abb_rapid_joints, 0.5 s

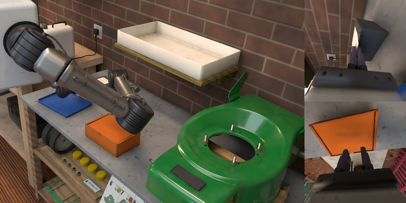R joints 51 30 -81 109 54 -90 62, 411 -86 169, 1 0 -100, 25 -97 0, 30. L joints 26 50 -82 83 -62 -64 46, 495 377 79, 98 18 -9, -9 -2 -100, 0. Torso joints 512. Base. Camera -203 -1199 960, 51 71 -49, 83 -55 8
T_ROB_R: MoveAbsJ [51.2,30.1,-81.1,109.0,54.5,-89.8,61.6], vmax, fine, tool0;
T_ROB_R: g_MoveTo 30.0;
T_ROB_L: MoveAbsJ [26.0,49.6,-82.1,83.3,-62.3,-63.9,45.7], vmax, fine, tool0;
T_ROB_L: g_MoveTo 0.1;
Set_torso [512.0];
Set_base [0.0,0.0,0.0];

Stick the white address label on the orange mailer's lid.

T_ROB_R: MoveAbsJ [51.2,30.2,-81.1,109.0,54.5,-89.9,61.5], vmax, fine, tool0;
T_ROB_L: MoveAbsJ [23.1,54.5,-81.0,100.6,-58.3,-70.3,34.7], vmax, fine, tool0;
T_ROB_L: g_MoveTo 0.0;
Set_base [0.2,0.0,0.0];
